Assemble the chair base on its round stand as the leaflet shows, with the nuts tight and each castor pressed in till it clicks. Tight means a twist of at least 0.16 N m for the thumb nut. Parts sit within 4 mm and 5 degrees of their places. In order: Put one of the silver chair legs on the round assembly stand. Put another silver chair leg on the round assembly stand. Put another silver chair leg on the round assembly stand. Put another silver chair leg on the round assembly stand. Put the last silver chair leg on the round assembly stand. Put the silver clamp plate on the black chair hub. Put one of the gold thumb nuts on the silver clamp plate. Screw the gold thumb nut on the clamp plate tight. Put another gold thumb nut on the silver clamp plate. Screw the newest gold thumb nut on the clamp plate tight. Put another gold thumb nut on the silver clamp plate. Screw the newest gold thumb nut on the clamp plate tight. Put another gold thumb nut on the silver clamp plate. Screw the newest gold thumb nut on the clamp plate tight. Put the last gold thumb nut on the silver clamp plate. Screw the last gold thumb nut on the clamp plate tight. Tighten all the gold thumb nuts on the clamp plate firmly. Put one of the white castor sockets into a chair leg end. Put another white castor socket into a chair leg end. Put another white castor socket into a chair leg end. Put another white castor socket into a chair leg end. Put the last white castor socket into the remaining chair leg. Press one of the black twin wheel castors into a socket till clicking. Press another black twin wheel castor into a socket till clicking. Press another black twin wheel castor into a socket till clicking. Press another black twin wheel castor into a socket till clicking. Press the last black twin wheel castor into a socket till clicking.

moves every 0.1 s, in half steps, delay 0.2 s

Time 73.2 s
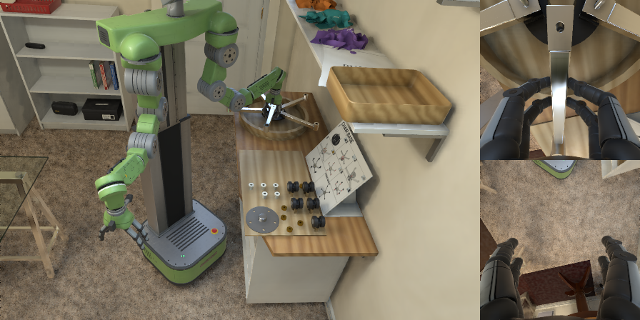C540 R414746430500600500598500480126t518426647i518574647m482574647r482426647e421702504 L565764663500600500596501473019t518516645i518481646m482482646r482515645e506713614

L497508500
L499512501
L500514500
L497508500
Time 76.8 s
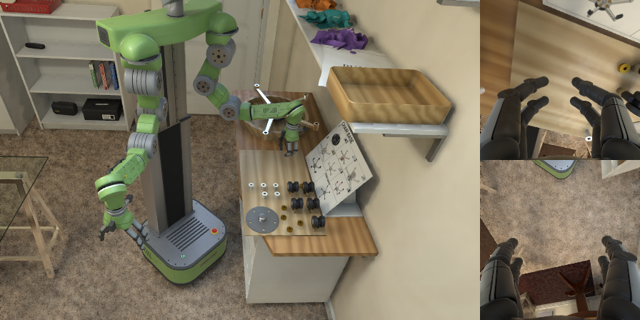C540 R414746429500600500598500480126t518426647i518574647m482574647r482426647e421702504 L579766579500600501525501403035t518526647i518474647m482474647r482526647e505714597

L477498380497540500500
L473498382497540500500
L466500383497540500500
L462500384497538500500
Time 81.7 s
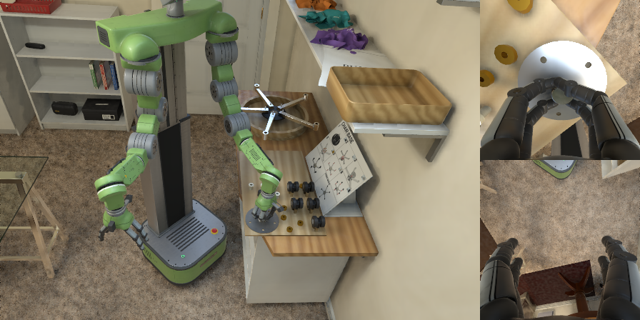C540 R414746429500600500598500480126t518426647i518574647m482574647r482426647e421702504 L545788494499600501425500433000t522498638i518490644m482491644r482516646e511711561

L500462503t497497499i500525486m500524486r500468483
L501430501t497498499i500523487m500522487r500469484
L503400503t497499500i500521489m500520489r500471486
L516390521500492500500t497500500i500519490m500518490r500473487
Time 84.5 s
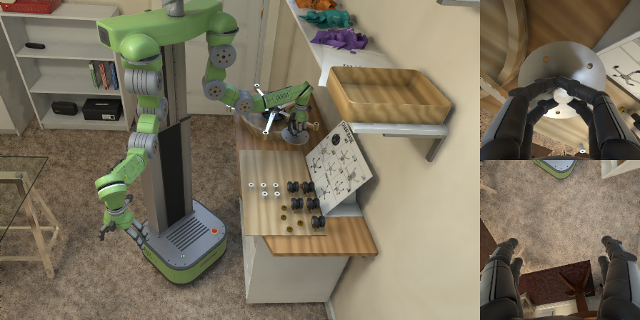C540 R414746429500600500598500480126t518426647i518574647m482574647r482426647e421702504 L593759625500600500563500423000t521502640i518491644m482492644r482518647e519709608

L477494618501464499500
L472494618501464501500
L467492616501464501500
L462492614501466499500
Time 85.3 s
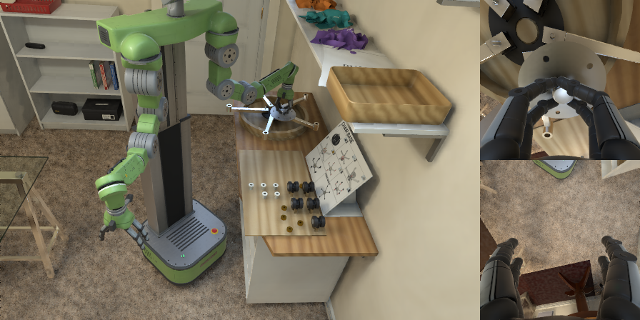C540 R415746430500600500598500480126t518426647i518574647m482574647r482426647e421702504 L579758675500600500594500466000t521502640i518491644m482492644r482518647e521706626

L477516553501484499500
L488516527500490500500
L494506509
L497498500503500500500
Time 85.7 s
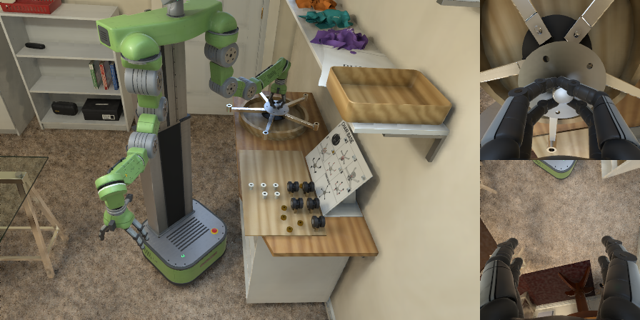C540 R414746430500600500598500480126t518426647i518574647m482574647r482426647e421702504 L573762688500600499598500479000t521502640i518491644m482492644r482518647e521706633

hold
hold
hold
hold
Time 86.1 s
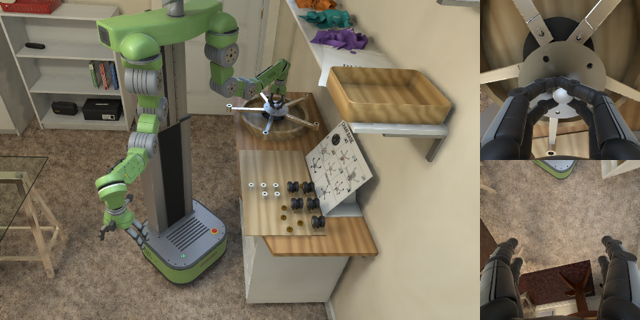C540 R414746430500600500598500480126t518426647i518574647m482574647r482426647e421702504 L573763688499600500598501479000t521502640i518491644m482492644r482518647e521706633

hold
hold
L494494497
hold
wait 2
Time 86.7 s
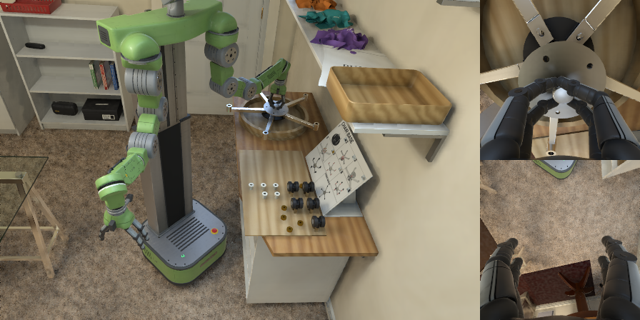C540 R415746430500600500598500480126t518426647i518574647m482574647r482426647e421702504 L573763688499600500598501479000t521502640i518491644m482492644r482518647e520707632

hold
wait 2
L499500521499494499500
L500504542500488497500
L502508549500486497500
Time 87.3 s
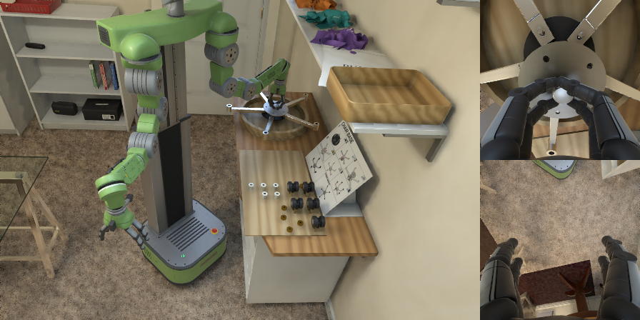C540 R414746430500600500598500480126t518426647i518574647m482574647r482426647e421702504 L573763690500600500598500481000t521502640i518491644m482492644r482518647e521706634

L502514547500486500500
L500518528501490499500
L499516510
L496514499
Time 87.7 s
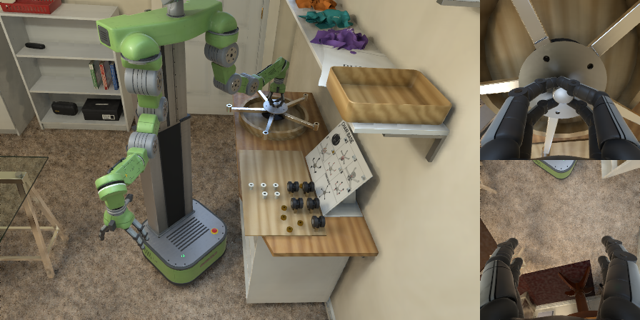C540 R414746430500600500598500480126t518426647i518574647m482574647r482426647e421702504 L574766699501600499600499490000t522502640i518491644m482492644r482518647e524704641

L496512499501500501500
Lt497502501i500512494m500511495r500478491
Lt497500500i500513493m500512494r500477490
L496510499i500514492m500514493r500476489
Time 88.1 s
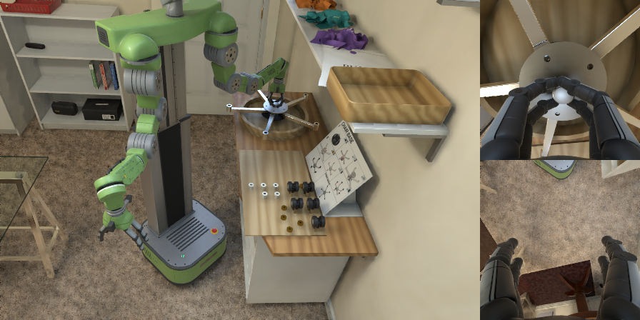C540 R414746429500600500598500480126t518426647i518574647m482574647r482426647e421702504 L574766699501600499599499490000t522502641i518491644m482492643r482518647e524704641

L496496499t497499500i500515492r500475489
L496484493m500515493
L495478476m500515492r500474488
L494478458m500514493
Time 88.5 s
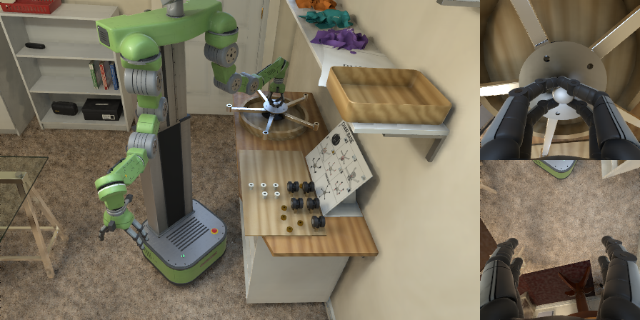C540 R415746430500600500598500480126t518426647i518574647m482574647r482426647e421702504 L574765699501600499600499490000t522502640i518491644m482492643r482518647e523704640

L492484451t497500500m500513493r500475489
L492490456t497501500i500514493r500476489
L495494476i500513494m500512494r500477490
L500496492
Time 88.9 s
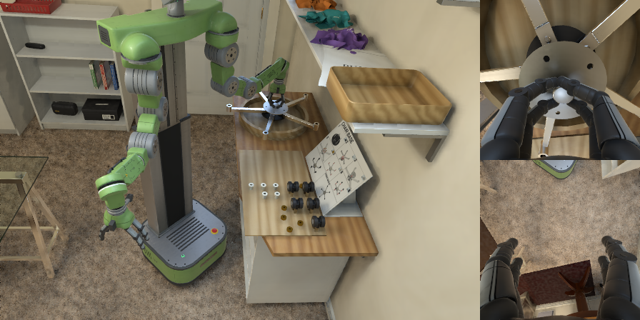C540 R414746429500600500598500480126t518426647i518574647m482574647r482426647e421702504 L573763690501600500600499490000t522502640i518491644m482492643r482518647e520707633

L500496500t497500500i500515492m500514492r500475488
Lt497499500i500516492m500515492r500473488
Li500517491r500473487
Lt497498500m500516492
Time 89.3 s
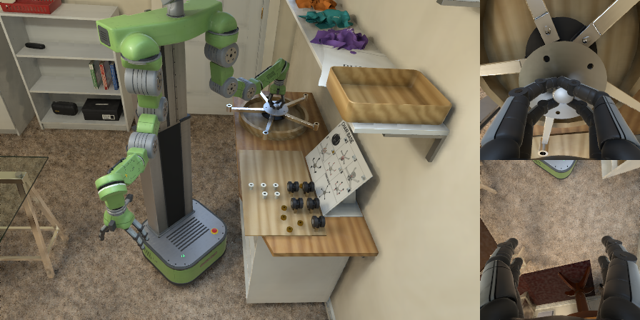C540 R415746430500600500598500480126t518426647i518574647m482574647r482426647e421702504 L573763689500600500600500490000t522502640i518492644m482492643r482518647e520707633

hold
hold
L499498518500504500500t497500500i500515492m500514492r500475488
L499502538500506500500t497501500i500514493m500513493r500476489
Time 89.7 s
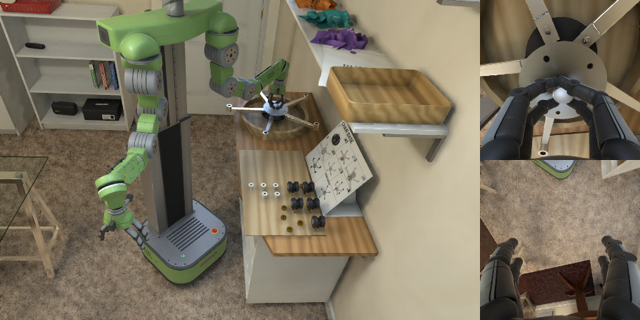C540 R414746430500600500598500480126t518426647i518574647m482574647r482426647e421702504 L573763689500600500599500490000t522502640i518491644m482492644r482518647e520707633

L499508544501506499500t497501501i500512494m500511494r500477490
L498514540501506499500
L497516523t497500500i500514493m500513493r500476489
L497514506
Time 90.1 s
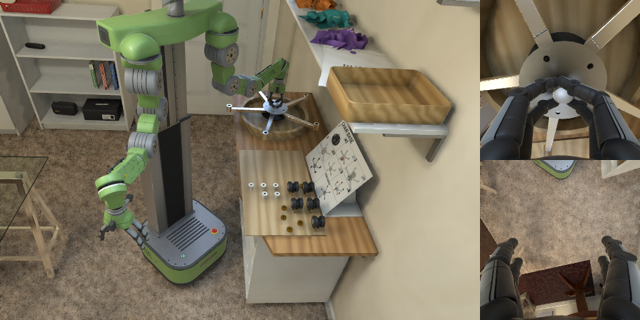C540 R415746430500600500598500480126t518426647i518574647m482574647r482426647e421702504 L573766698500600500599500485000t522502641i518491644m482492644r482518647e523705639

Lt497501500i500513493m500512494r500477490
L496512499
Lt497499499i500516491m500515492r500474488
Lt497498499i500517491r500473487
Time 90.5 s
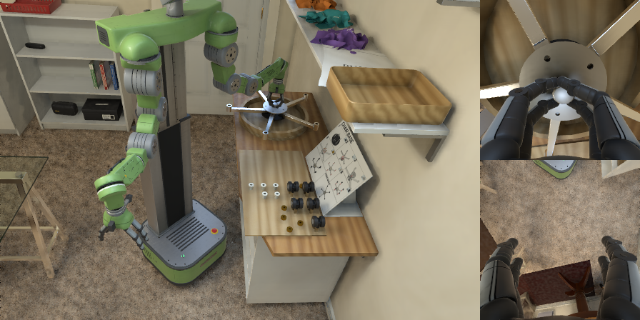C540 R414746429500600500598500480126t518426647i518574647m482574647r482426647e421702504 L573766698501600500599499485000t522502640i518492644m482492643r482518646e523704640

L497508497t497497499i500518490m500517491r500471486
L497496497t497496498i500520489m500519490r500470485
L497482494t497495498r500469485
L494476477t497496498r500470485
L491478458i500519490m500517490r500471486
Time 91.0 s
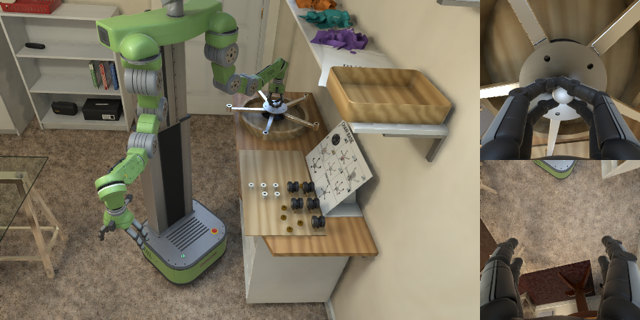C540 R415746430500600500598500480126t518426647i518574647m482574647r482426647e421702504 L573765698500600500599499485000t522502640i518492644m482493643r482518646e523705639

L488486452t497497499i500518491m500517491r500472487
L491488458t497498499i500517491m500516491
L494492475r500473487
L498496490i500516492m500515492r500474488
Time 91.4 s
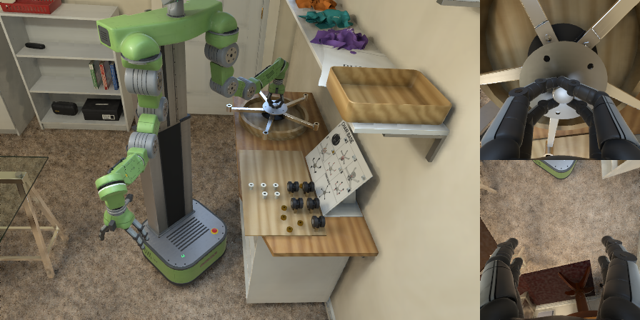C540 R414746429500600500598500480126t518426647i518574647m482574647r482426647e421702504 L571763688501600501599499485000t522502640i518491644m482492644r482518647e519707632

Lt497499500i500515492m500514492
hold
L497496500r500475489
Lt497500500m500513493
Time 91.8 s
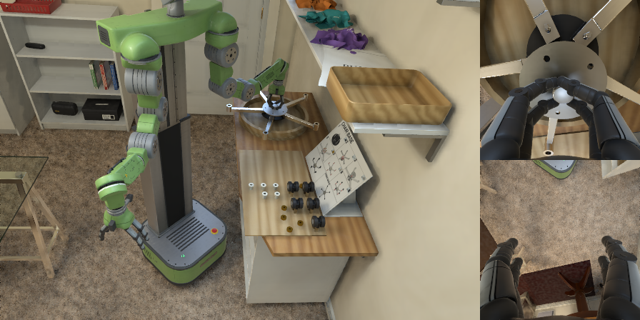C540 R415746430500600500598500480126t518426647i518574647m482574647r482426647e421702504 L572763688500600500599500485000t522502640i518491644m482492644r482518647e519708631

Li500514493r500476489
Li500513494m500512494r500477490
L499498513t497501501i500512494m500511494
L502500533499498501500
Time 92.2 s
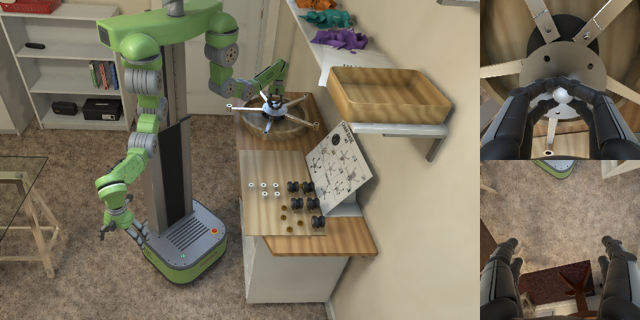C540 R414746430500600500598500480126t518426647i518574647m482574647r482426647e421702504 L571763688500600500599500485000t522502640i518492644m482492644r482518647e519708632

L505504547
L506510551499498499500
L503514540500496497500
L500516520501498499500t497502501i500511495m500510495r500479491
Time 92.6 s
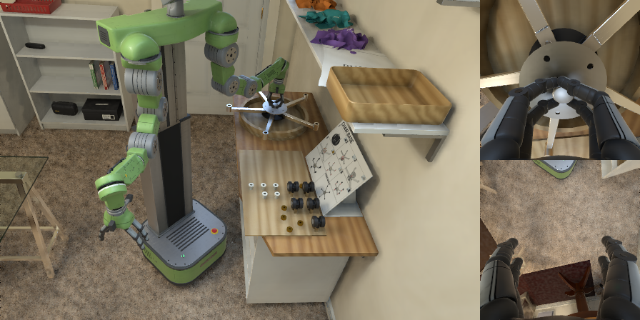C540 R415746430500600500598500480126t518426647i518574647m482574647r482426647e421702504 L573765696499600499599500487000t522502641i518491644m482492644r482518647e523704639

L497514503
Li500510495m500509495
Lr500480491
L497494500501500499500
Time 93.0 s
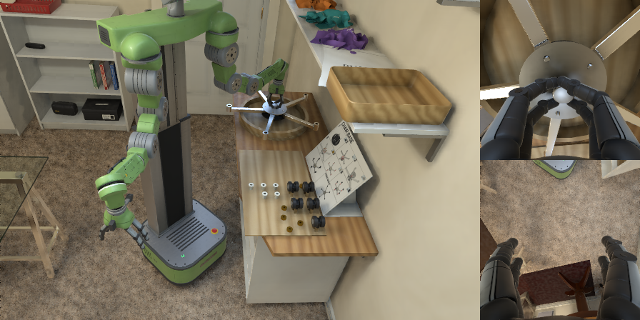C540 R414746430500600500598500480126t518426647i518574647m482574647r482426647e421702504 L573769699500600499599500487000t522502641i518491644m482492644r482518647e523704640

L497496500r500479491
hold
L497500500i500511495m500510495
L499506499
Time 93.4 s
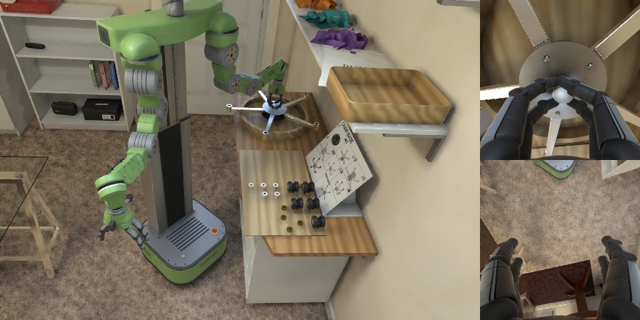C540 R415746430500600500598500480126t518426647i518574647m482574647r482426647e421702504 L573769699500600500599500487000t522502641i518491644m482492644r482518647e523705640

L497510497
L497510497
L497506500
L497504500
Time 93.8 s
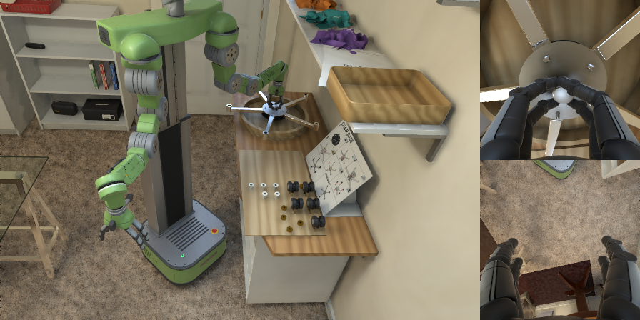C540 R415746430500600500598500480126t518426647i518574647m482574647r482426647e421702504 L573771699500600500599500487000t522503641i518491644m482492644r482518647e523705640

hold
hold
L500498500500500500500
hold
hold
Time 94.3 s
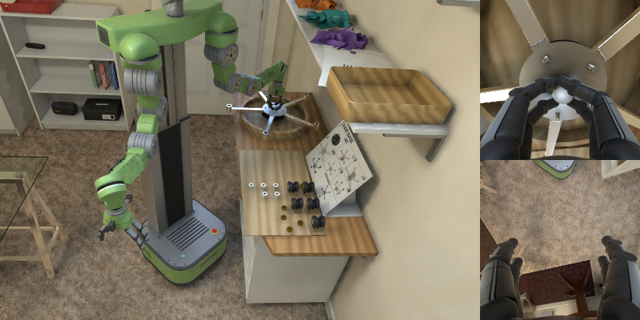C540 R414746430500600500598500480126t518426647i518574647m482574647r482426647e421702504 L573771699500600499599499487000t522503641i518491644m482492643r482518647e523705641

hold
L499496499500500500500
hold
hold
hold
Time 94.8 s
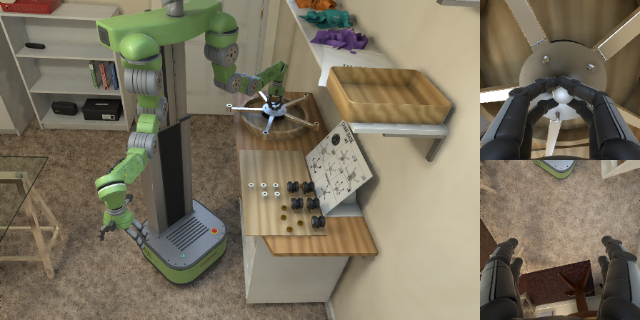C540 R414746430500600500598500480126t518426647i518574647m482574647r482426647e421702504 L573771699500600498599499487000t522503641i518491644m482492644r482518647e523705641

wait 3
Lt497502501i500510495
Lt497501500i500511494m500511495r500478491
L497500500t498503501i500509495m500509496r500480492
L497502500t498509503i500500499m500500499r500489496
L497504500503500500500t498518505i500489502m500489502r500501499
Lt498521506i500484503m500484503r500506500
L497504500501500501500t497523506i500484503m500484503r500506500
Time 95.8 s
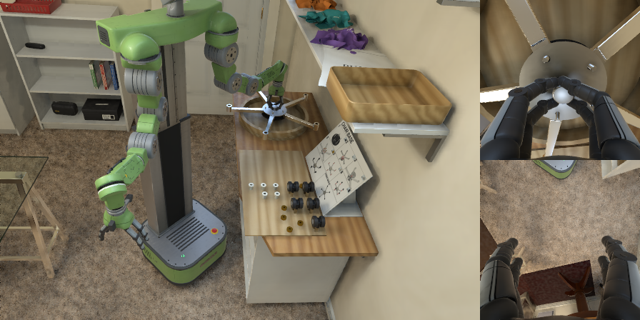C540 R414746429500600500598500480126t518426647i518574647m482574647r482426647e421702504 L573771699501600499599499487000t522505641i518489644m482490644r482519647e523705641

Lt497515503i500491502m500491502
Lt498506501i500496501m500497501r500504500
Lt498502500
Lt500496499i500504499m500505499r500495499
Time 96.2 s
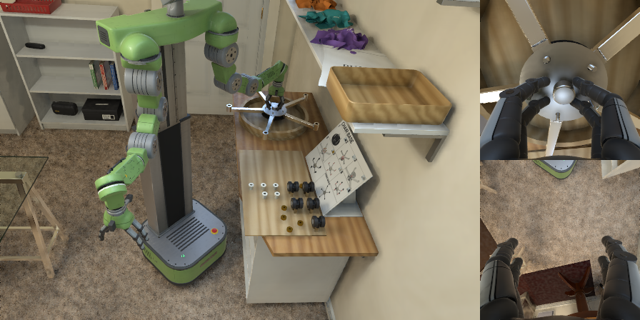C540 R414746430500600500598500480126t518426647i518574647m482574647r482426647e421702504 L573771699500600500599500487036t518528647i518477647m482476647r482525647e523705640

L499502499t500489497i500513496m500513496r500485496
L499490499t501483495i500522492m500522492r500477492
L497468500t500485495r500479492
L503456486500504500500t500494498i500505498m500505498r500492497
L516454455500510500500t499499500i500501500m500496502r500496499
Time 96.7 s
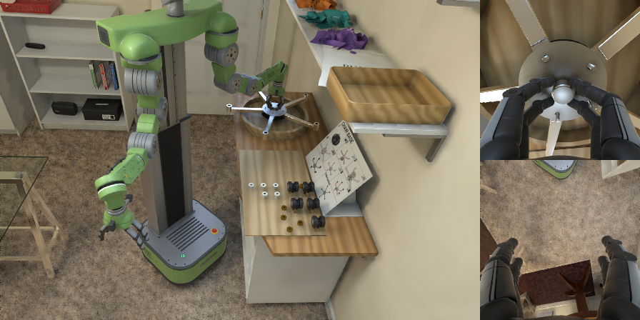C540 R415746430500600500598500480126t518426647i518574647m482574647r482426647e421702504 L573770699500600500599500487014t519519645i518489643m482490642r482516644e523705640

L530466420500516500500t499502501i500498501m500494503r500500501
L544484395500522500500t500506503i500492503m500487505r500511504
L547496386499524501500t500507502i500488503m500488503r500512503
L547502383497524500500r500509502
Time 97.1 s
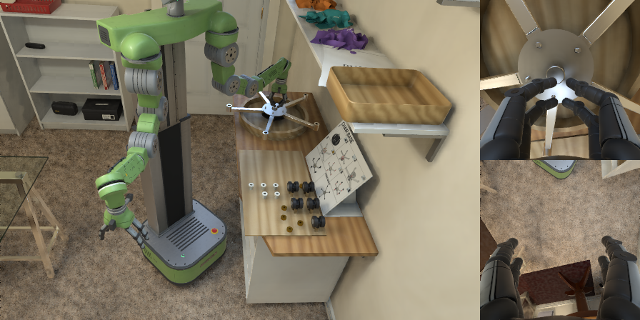C540 R414746430500600500598500480126t518426647i518574647m482574647r482426647e421702504 L578762688500600501598500479014t518518645i518487644m482487644r482513644e523706632

L541502386497524500500
L537500388497526500500
L531498385499526499500
L525498382499526499500
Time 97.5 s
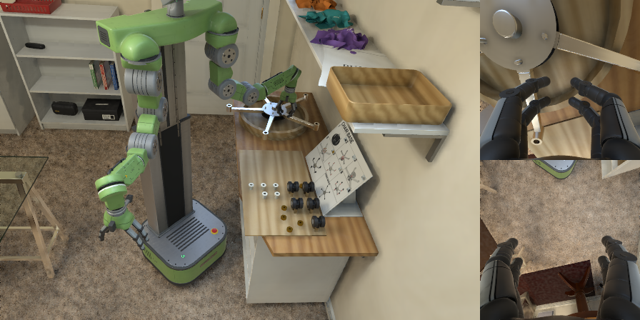C540 R415746429500600500598500480126t518426647i518574647m482574647r482426647e421702504 L588763662500600500592500461031t518524646i518476647m482477647r482523647e523709620

L521498381497526500500
L518500381497528500500
L516500381499528499500
L510500381500528500500
